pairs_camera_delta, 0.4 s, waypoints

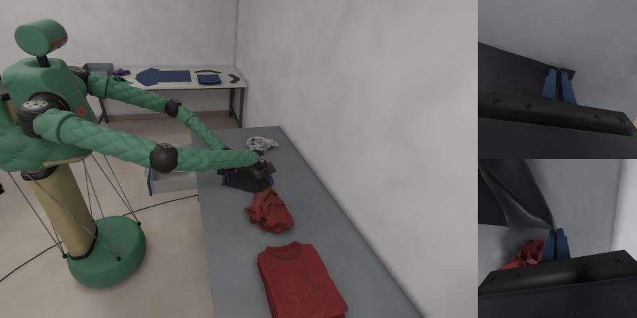R 188 128 1385, 46 64 61, 86 -49 -13, 2. L -79 149 1501, -5 81 59, -97 -18 15, 8. Base. Camera 1814, 5 -81 -58

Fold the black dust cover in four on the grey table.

R: position x=+0 y=+0 z=+0 grip=-2 | L: position x=+1 y=-22 z=-16 rotation rx=+0.0 ry=-0.1 rz=+0.0 grip=-7 | base forward=+0 left=+0 turn_left=+0.0
